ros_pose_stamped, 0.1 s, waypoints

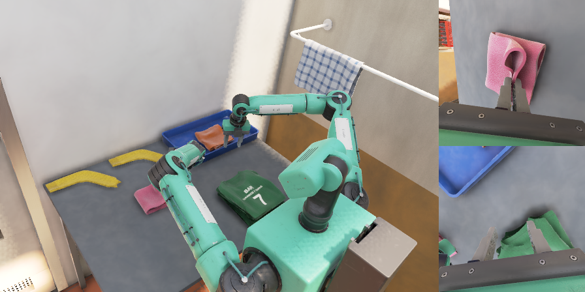R 615 -261 188, 9 -1 -100, -50 -87 -4, 50. L 678 53 47, 8 67 -73, -11 -73 -68, 4. Base. Camera -193 639 1100, 56 -57 -61, -66 -75 9
right_pose: {position: {x: 0.6154, y: -0.2614, z: 0.1877}, orientation: {x: -0.965, y: 0.260, z: -0.045, w: 0.008}}
right_gripper: {position: 0.0504}
left_pose: {position: {x: 0.6778, y: 0.0532, z: 0.0468}, orientation: {x: -0.929, y: 0.065, z: -0.020, w: 0.364}}
left_gripper: {position: 0.0042}
base: {forward: 0.0000, left: 0.0000, turn_left: 0.000}

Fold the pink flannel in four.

right_pose: {position: {x: 0.6156, y: -0.2603, z: 0.1877}, orientation: {x: -0.965, y: 0.259, z: -0.045, w: 0.008}}
left_pose: {position: {x: 0.6774, y: 0.0490, z: 0.0396}, orientation: {x: -0.924, y: 0.064, z: -0.022, w: 0.376}}
left_gripper: {position: 0.0000}
base: {forward: -0.0002, left: 0.0002, turn_left: 0.000}
